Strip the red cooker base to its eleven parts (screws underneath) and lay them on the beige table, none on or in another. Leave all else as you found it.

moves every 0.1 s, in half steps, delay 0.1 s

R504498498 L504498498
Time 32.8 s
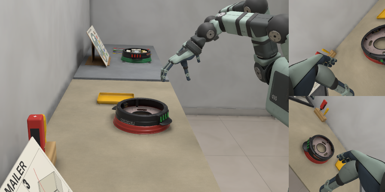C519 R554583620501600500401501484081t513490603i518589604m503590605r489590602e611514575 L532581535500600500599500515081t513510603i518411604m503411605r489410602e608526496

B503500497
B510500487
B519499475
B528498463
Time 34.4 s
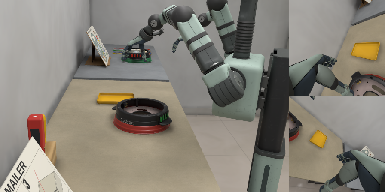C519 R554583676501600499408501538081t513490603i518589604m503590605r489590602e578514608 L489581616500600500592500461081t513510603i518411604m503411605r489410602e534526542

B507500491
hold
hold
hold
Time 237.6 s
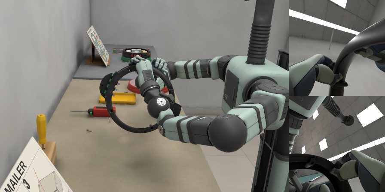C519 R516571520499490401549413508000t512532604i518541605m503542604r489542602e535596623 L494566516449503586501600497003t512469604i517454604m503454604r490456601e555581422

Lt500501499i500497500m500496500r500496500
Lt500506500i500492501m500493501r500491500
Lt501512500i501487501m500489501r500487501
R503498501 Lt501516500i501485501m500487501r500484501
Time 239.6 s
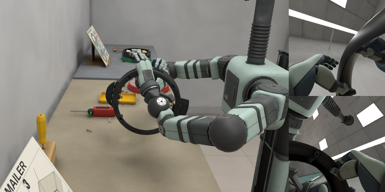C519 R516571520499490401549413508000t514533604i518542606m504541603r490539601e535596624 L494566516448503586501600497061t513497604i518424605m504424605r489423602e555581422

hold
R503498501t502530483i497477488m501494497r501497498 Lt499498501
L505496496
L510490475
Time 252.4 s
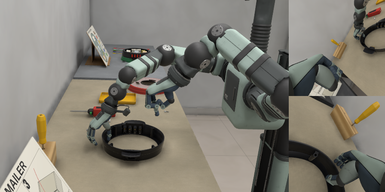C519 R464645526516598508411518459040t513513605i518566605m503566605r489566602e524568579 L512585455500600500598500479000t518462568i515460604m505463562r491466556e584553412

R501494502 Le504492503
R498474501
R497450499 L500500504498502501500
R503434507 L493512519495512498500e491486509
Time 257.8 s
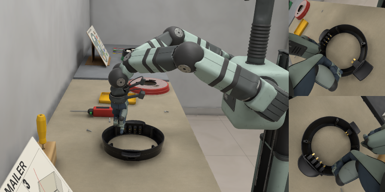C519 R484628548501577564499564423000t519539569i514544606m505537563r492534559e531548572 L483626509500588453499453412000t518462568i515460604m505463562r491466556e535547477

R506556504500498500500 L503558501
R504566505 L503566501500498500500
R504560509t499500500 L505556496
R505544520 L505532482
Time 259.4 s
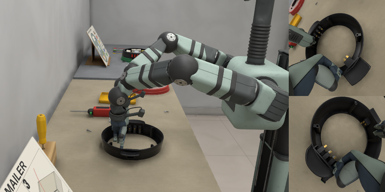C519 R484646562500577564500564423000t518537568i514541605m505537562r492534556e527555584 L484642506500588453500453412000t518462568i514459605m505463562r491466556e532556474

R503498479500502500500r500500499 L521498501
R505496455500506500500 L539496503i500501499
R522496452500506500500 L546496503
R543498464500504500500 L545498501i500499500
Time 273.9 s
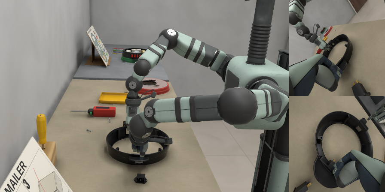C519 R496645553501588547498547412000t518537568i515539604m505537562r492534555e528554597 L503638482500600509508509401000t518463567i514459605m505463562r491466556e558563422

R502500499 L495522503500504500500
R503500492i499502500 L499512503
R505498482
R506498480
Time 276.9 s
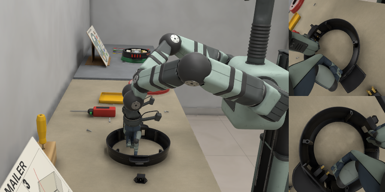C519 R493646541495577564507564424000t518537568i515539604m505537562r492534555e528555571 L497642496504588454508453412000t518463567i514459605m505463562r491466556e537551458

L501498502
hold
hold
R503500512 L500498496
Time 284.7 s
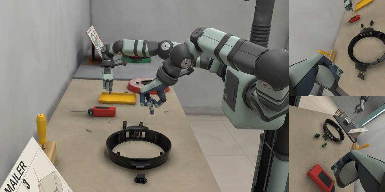C519 R463623607500600500506500400000t518537568i515540604m505537562r492534555e528568610 L510591474505600493591493460000t518463567i515460605m505463562r491466556e577541422

L510470480508472507500
L508476485505476506500
L506486493
L504496498501496502500
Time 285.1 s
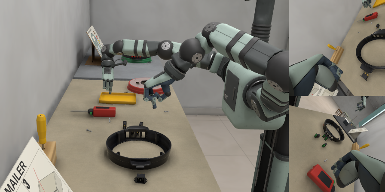C519 R463623606500600500506500400000t518537568i515540604m505537562r492534555e528568610 L511585470500600500598500479000t518463567i515460605m505463562r491466556e582541419

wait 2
L503498501
hold
R506498499
R508498498
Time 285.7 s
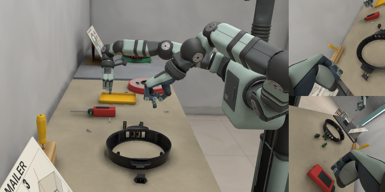C519 R463623606500600500506500400000t518537568i515540604m505537562r492534555e528568610 L511585470500600500598500479000t518463567i515460605m505463562r491466556e583541419

hold
hold
hold
Rt500500502i499503501m500500501
Rt499498515i499515504m500501510r500499505
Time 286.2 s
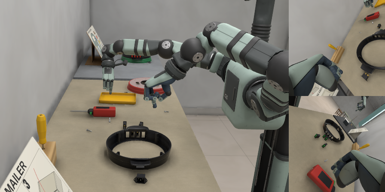C519 R463623606500600500506500400000t518537568i515540604m505537562r492534555e528567610 L511585470500600500598500479000t518463567i515460605m505463562r491466556e583541419

Rt497484532i500532504m499512529r499501521
Rt496464534i503540500m498531539r498523543
Rt496455522i504535496m499549532r498546543
Rm500539516r499555526
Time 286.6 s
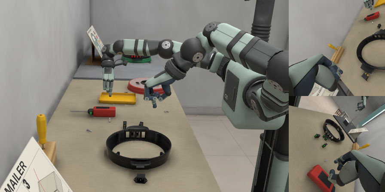C519 R463623606500600500506500400048t514509604i516577607m503562602r490550596e528567610 L511585470500600500598500479000t518463567i515460605m505463562r491466556e583541419

Rm500524503r500535507
Rt500493499m500511500r500518498
Rr500507499
Rm500504500
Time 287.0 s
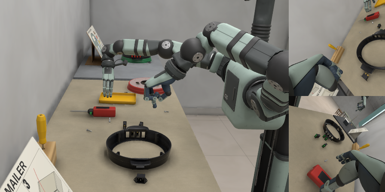C519 R463623606500600500506500400081t513491604i517585605m504587605r490587603e528567610 L511585470500600500598500479000t518463567i515460605m505463562r491466556e583541419

Rt500499500
Rt500505501i500501500m500499500r500499500 L501500502
Rt500509501i500497500m500495500r500495500 L492516515500498504500
Rt500506501m500492500r500492500 L477534531501494511500e467504509
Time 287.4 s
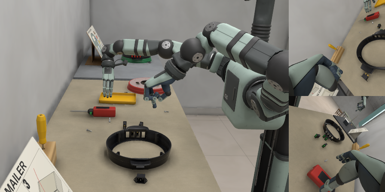C519 R463623606500600500506500400081t513491604i517585605m503589605r490589602e528567610 L511585471499600500598501480000t518463567i515460605m505463562r491466556e582541419

Ri500497500m500495500r500491500 L465550548501492517500
Ri500496500m500495500r500496500 L458562560502490519500
Rm500496500r500497500 L455568563503488521500
R504498500 L454570566502486523500
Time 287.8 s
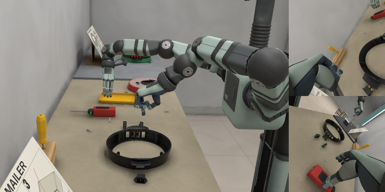C519 R463623606500600500506500400072t513497605i517580606m504582605r490581602e528567610 L502597482487599500598512487000t518463567i515460605m505463562r491466556e573540424

Rt500502499 L454570566502486523500
Rt500501500i500501500 L454570566501488521500
Rt500509501i500496500m500497500 L453570564501488521500e403526595
Rt500501500i500501500m500499500 L455570563502488523500
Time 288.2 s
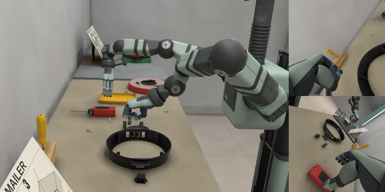C519 R463623606500600500506500400068t513498605i517579606m504579605r490580602e528567610 L491613496472596499596528497000t518463567i515460605m505463562r491466556e554539441

R505498497t500507501i500497500m500498500 L460572556503490521500
Rt500498499i500501499m500501500 L467574547501492517500
L475576527501494511500
Ri500502500 L485576510501496506500
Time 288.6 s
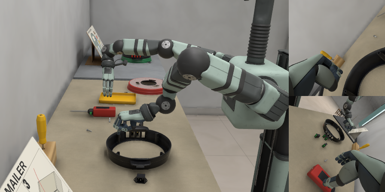C519 R463623607500600500506500400062t513502605i517577605m504578605r490580602e528567611 L481629508459591498591541504000t518463567i515460605m505463562r491466556e537549462

L485566496
L481550489
R505496497 L473528484
L462510480e505502478
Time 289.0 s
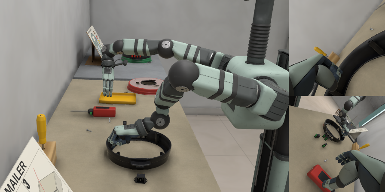C519 R463623606500600500506500400066t513500604i517579606m504578605r490580602e528567611 L477643507458591497590542506000t518463567i515460605m505463562r491466556e532559467

L457498479
L457496479
L457498479
L459496479i499498501
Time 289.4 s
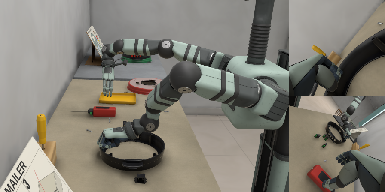C519 R463622607500600500506500400066t513500604i517579606m504578605r490580602e528567611 L467643503458591497590543505000t518463567i515461604m505463562r491466556e532559464

L473490484
L489482492i499497501
L506458499
L520430506
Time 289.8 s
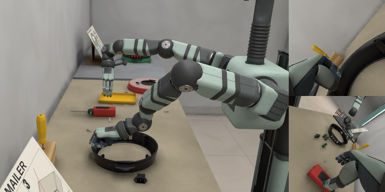C519 R463623606500600500506500400066t513500604i517579606m504578605r490580602e528567610 L462640500458591497590543505000t518463567i514460605m505463562r491466556e533558463

L529410501501502497500i500501500
L535404494499504494500e539440470
L548410480498506487500e549440454
R505500496 L564422467499510483500e561444442
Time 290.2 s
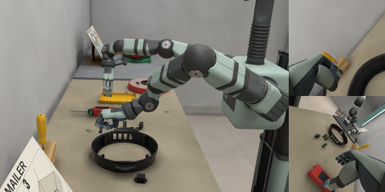C519 R463623607500600500506500400066t513500604i517579606m504578605r490580602e528567611 L468621500460592498592540503000t518462567i514460605m505463562r491466556e540546458

R505522497 L574430460498512481500e570452433
R506550499 L577436457499512479500
R504564500 L578436459498512477500
R503566501 L578436459498512477500
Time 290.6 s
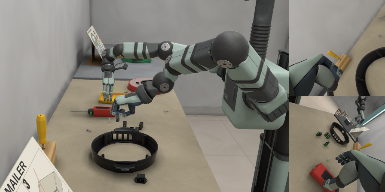C519 R463630607500600500507500400066t513500604i517579606m504578605r490580602e528570611 L484606492474597500596526495000t518462567i514460605m505463562r491466556e555534444

R503560501 L578436459499512479500
R504554498e493548490 L578438459499514479500
R505544497e497542488 L572442461499512479500
R505532497e498534490 L565446465497510479500e544514466
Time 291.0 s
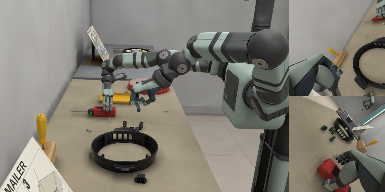C519 R463643607500600500506500400066t513500604i517579606m504578605r490580602e527579610 L501592483490599501598510484000t518462567i514460605m505463562r491466556e574531431

R504516498 L550458474497508484500e519524471
L532474483499506489500e504520480
R504500498 L515488490
hold
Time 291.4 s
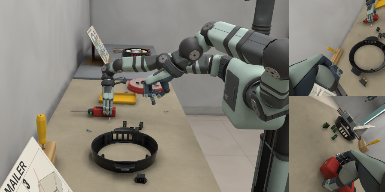C519 R463646607500600500506500400066t513500604i517579606m504578605r490580602e526583609 L511585478499600500598501479000t518462567i514460605m505463562r491466556e581535424

hold
hold
Rt500504500i500498500m500497500r500498500
R504498500t500506500i500496500m500495500r500496500
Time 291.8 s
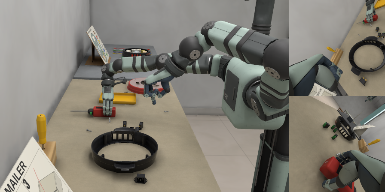C519 R463647607500600500506500400066t513500604i517579606m504578605r490580602e526583609 L511585478500600500598500479000t518462567i514460605m505463562r491466556e581535424

Rt500506500
Rt500506500i500496500m500495500r500496500
Rt500505500i500496500m500495500r500496500
Rt500505500m500495500r500496500
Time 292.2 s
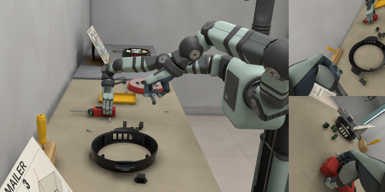C519 R463647607500600500506500400054t513507604i517574606m504573605r490575602e526584609 L511585478500600500598500479000t518462567i514460605m505463562r491466556e581535424

Rt500505500i500496500m500495500r500496500
Rt500505500i500496500m500495500r500495500
Ri500496500m500495500r500495500
Rt500504500i500496500m500495500r500495500
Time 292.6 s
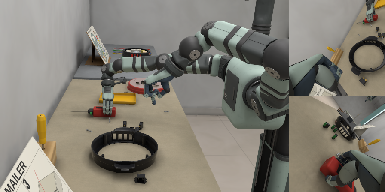C519 R463647607500600500506500400043t513512604i517570606m504567605r490570602e526584609 L511585478500600500598500479000t518462567i514460605m505463562r491466556e581535424

Ri500495500m499500500r500495500
Rt500499500i500495500r500495500
Ri500495500r500495500
Rt500501500i500499500m500499500r500499500
Rt500509499i500497499m501497499r500499499
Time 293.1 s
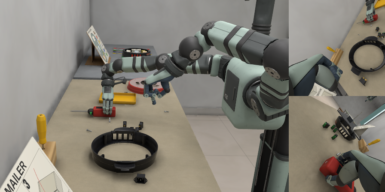C519 R463647607500600500506500400041t513512604i517564606m503566605r490564603e526584609 L511585478500600500598500479000t518462567i514460605m505463562r491466556e581535424

Rt501516498i500494499m501495499r500498499
Rt501518497i500492499m500495499
Ri500491499m500495499r500498500
Rm500494499
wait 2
R502476499499502507500
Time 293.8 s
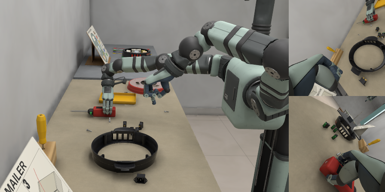C519 R463647607500600500506500400037t513514604i517564605m503564605r490565602e526584609 L511585478500600500598500479000t518462567i514460605m505463562r491466556e581535424

R497456499499502512500
R495444498499500516500 L504498500
R494442496499500516500
R490442498499500521500
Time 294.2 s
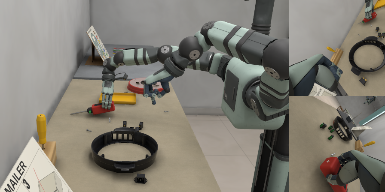C519 R461637607490599500506500400037t513514604i517564605m503564606r490565602e529572615 L511585478500600500598500479000t518462567i514460605m505463562r491466556e581535424

R486446498498500523500
R481446498499500525500
R479448497499500525500
R477452498498500528500r500498500
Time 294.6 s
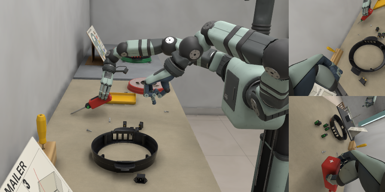C519 R456627606474597499506500400037t513514604i518564606m503564606r490564602e532565620 L511585478500600500598500479000t518462567i514460605m505463562r491466556e581535424

R474454497497500530500
R476454496497500530500
R479454497498500528500r500498500
R493450499500500522500
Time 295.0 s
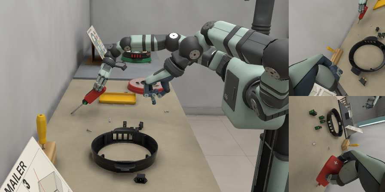C519 R449617606454589497506500400037t514514604i518564606m503564606r490562602e536562625 L511585478500600500598500479000t518462567i514460605m505463562r491466556e581535424

R506444499500500518500
R515444499499500516500r500498500e525484524
R520444500498498514500
R520446500499498512500
